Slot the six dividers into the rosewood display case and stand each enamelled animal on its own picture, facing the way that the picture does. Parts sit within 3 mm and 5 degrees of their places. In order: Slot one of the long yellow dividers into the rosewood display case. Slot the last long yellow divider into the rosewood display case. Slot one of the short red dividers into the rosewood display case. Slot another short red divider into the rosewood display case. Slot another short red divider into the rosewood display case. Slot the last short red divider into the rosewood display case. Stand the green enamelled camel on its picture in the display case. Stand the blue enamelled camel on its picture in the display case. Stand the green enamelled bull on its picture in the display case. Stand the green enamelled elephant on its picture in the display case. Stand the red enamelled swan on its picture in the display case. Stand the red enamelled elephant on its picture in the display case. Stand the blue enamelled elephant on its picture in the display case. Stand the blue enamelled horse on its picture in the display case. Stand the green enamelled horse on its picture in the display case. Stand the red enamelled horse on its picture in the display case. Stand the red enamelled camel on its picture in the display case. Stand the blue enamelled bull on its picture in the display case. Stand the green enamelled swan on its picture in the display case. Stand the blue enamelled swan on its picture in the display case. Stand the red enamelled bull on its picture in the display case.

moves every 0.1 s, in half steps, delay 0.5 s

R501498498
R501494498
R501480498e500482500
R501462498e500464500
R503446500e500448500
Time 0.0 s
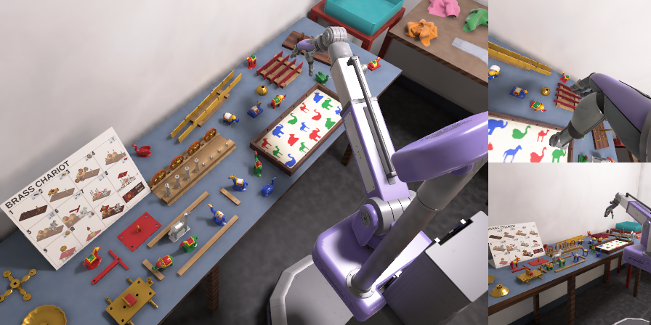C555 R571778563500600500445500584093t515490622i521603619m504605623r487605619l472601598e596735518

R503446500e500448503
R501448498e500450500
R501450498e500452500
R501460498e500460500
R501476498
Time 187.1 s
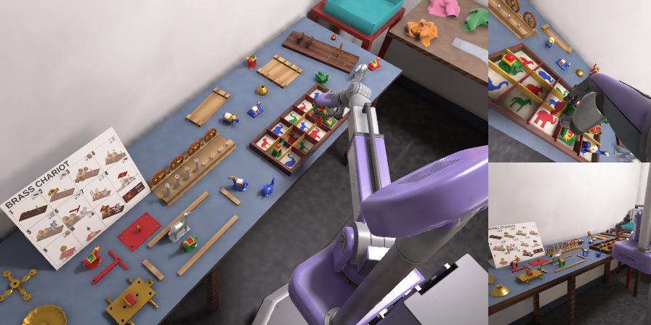C555 R594815528505600504423501564025t515527622i524566623m506567623r492529571l484530562e613763485

hold
hold
hold
R498498499
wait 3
R501510498
R500526497503500500500
R498550499
R498566499503500500500
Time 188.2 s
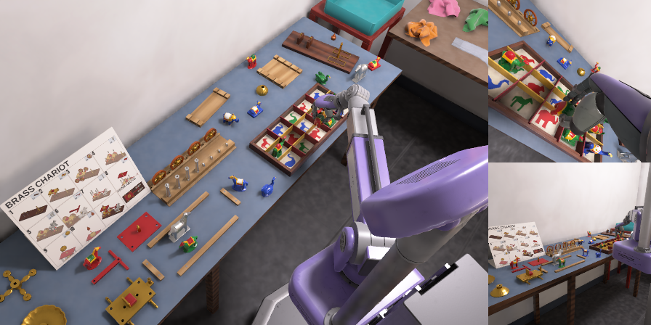C555 R593816528505600504423501564025t515527622i524566623m506567623r492529571l484530562e613764485

R500572500
R501566498
R500552497
R501534498
R500518497
R500508500
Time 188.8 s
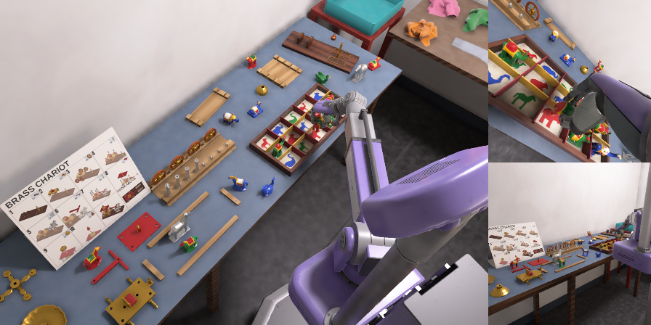C555 R593825528505600506423500564025t515527622i524566623m506567623r492529571l484530562e613772485

hold
hold
hold
Rt501507498i500496499m500496499r500500499l500500501
Rt500499500i500501500m500500501r500500499l500500499
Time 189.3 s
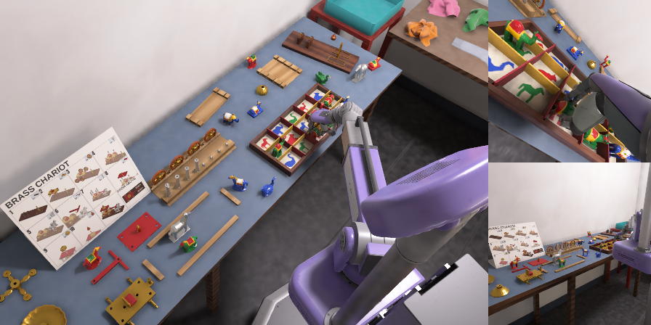C555 R593838528505600506423500564025t515527622i524566623m506567623r492529571l484530562e613782485

Rm500501500r500500499l501500500
Rr499500500l501500500
R501500498t500500499i500501500m500501499r499500500l500500501
R502500497t500499500i500501500m500501500r500500499
Rt500497500i500503500m500503500r501500500
Rt500498500i500502500
Rt500499500i500502500r500500501l500500502
Rt500501500r499501502l500500503
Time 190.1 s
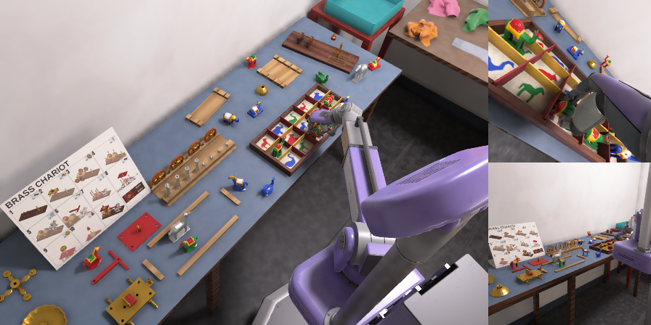C555 R593838528505600506423500564028t515525622i524568623m506569623r491529572l484530561e613782485

Ri500501500
R500490500l500501502
R500478500
R501460498r500501501l500501502
R501444498r500501502l499501504
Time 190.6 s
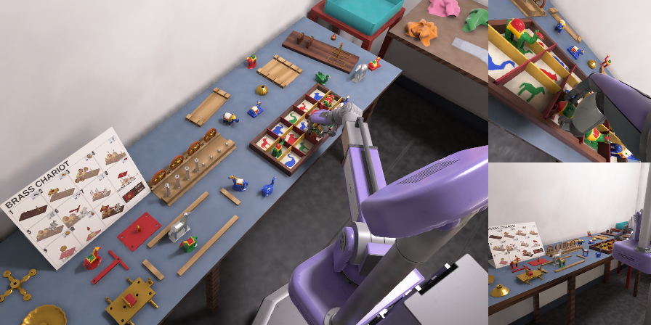C555 R593838527505600506423500564033t515523622i524571623m506571623r492529573l484530563e613782485

R501432498r500501502l499501504
R500424500r500501502l499501504
R489416502500504500500
R469406505500512500500l500501502
R436418513500528500500
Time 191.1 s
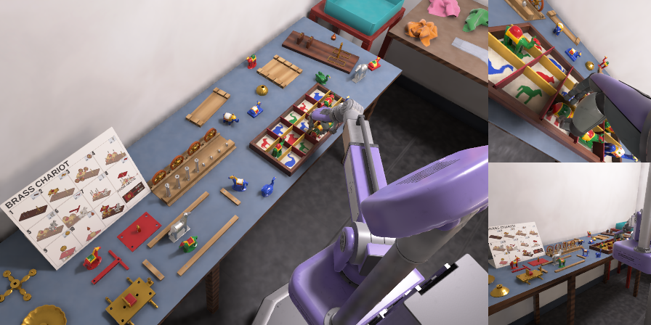C555 R594831527505600506423500564032t515524622i524571623m506572623r491530576l483531566e613776485

R400448521500546500500
R374478527500556500500
R366492528499560502500
R363496529500560503500
R364498530502560501500
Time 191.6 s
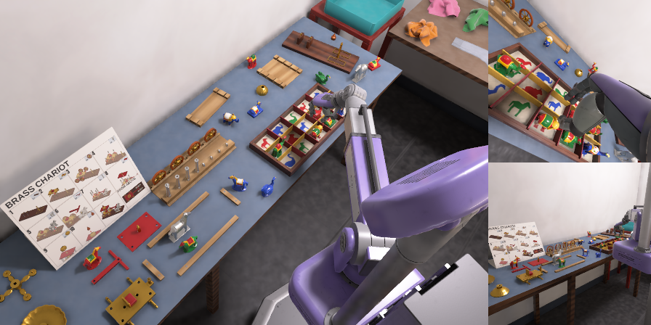C555 R588810529506600505429500571032t515524622i524571623m506572623r491532578l482532570e606759484

R366500528502560501500
R364500530502562501500
R364498530503562502500
R367498529503562502500
R371498527502560501500
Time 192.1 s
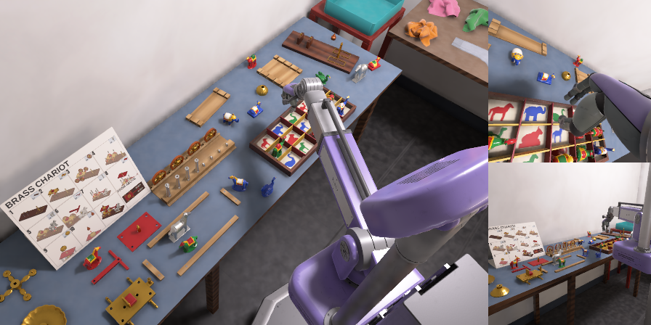C555 R555807536507600501473501596032t515524622i524571623m506572623r491532578l482532570e569756485

R377498526502556501500
R392502523502550501500
R413510518500540503500
R442522512500528503500
R471532506
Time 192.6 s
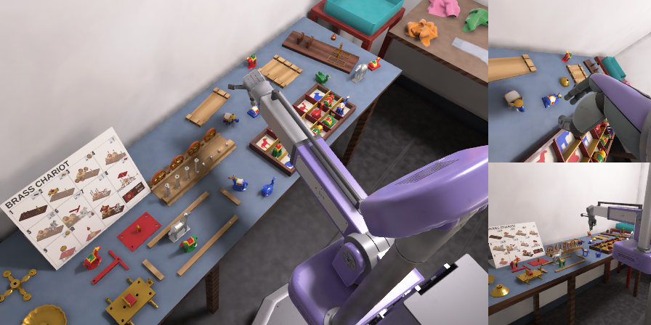C555 R520807543506600498526500597032t515524622i524571623m506572623r491532578l482532570e527757494

R494532501500504500500
R503520500
R503508500
hold
hold
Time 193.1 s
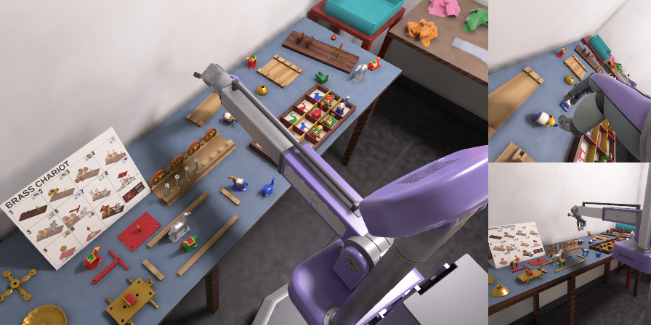C555 R500812547505600498554500584032t515524622i524571623m506572623r491532578l482532570e501760503

hold
hold
hold
R504498498
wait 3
R503510500500496500500t500498501i500501500m500501500
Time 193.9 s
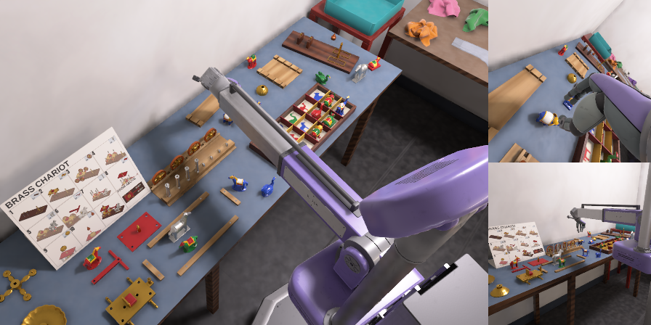C555 R500815547505600497554500584032t515524622i524571623m506572623r491532578l482532570e501763503

R503528500500490500500t500496501i500504500m500503500
R504548498500488500500t500497500i500503500
R504560498499490502500i500502500
R503566500
R503566500t500499500
R503562500
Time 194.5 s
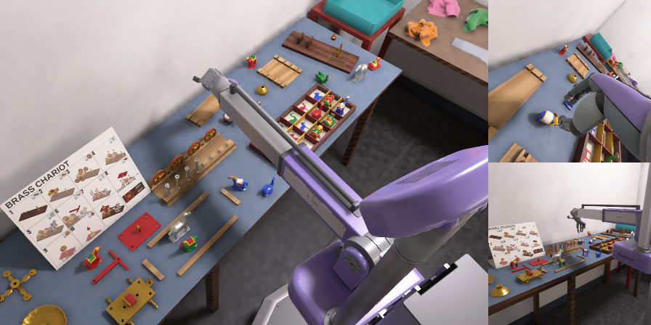C555 R501817547505600498552500586036t515522622i524573623m506573623r491532578l482532570e502765502

R504552498
R503532500
R501516498
hold
hold
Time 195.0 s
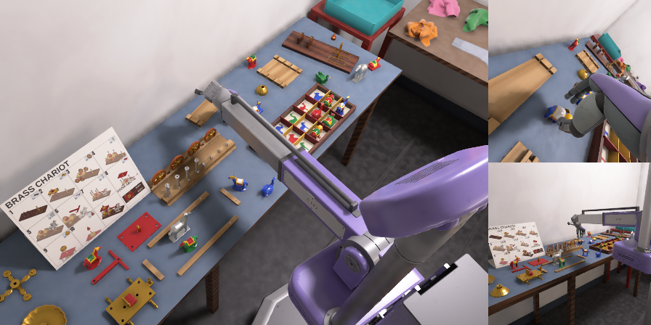C555 R501834547505600497548500588039t515520622i524575623m506575623r491532578l482532570e503780502

hold
R500502500500502500500t500504500i500495500m500495500
R498506499500504500500t500505500i500494500m500494500
R498504499t500505500i500493500m500494500
Rt500505500i500493500m500494500
Rt500504500i500494500m500499500
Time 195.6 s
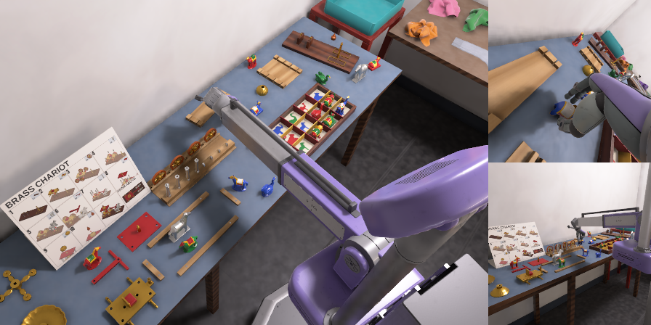C555 R501839547504600497548500588040t515520622i524575623m506575623r491532578l482532570e503784502

Rt500499500i500493499
R501498498t500504499i499497500m500496499
Rt501510497i499495499m500493498r500499497l501500498
Rt502513497r500499496l501499496
Rr500499496l502499496
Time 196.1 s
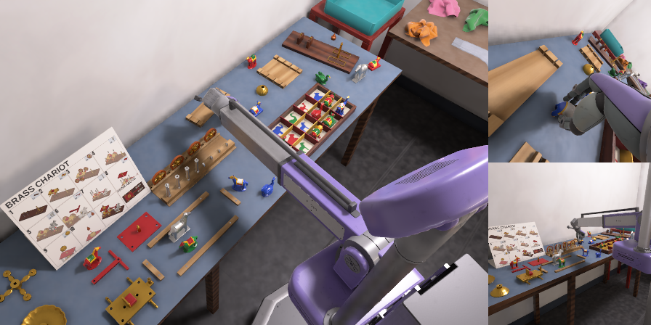C555 R500840547505600497549500587027t515525622i524566623m506568624r491532578l482532570e502785502

Rr500499496l502499496
Rt501511497i499495499r500499496l502500496
Rm500494498r500499496l501499496
Rl501499500
Ri499494499l501499501
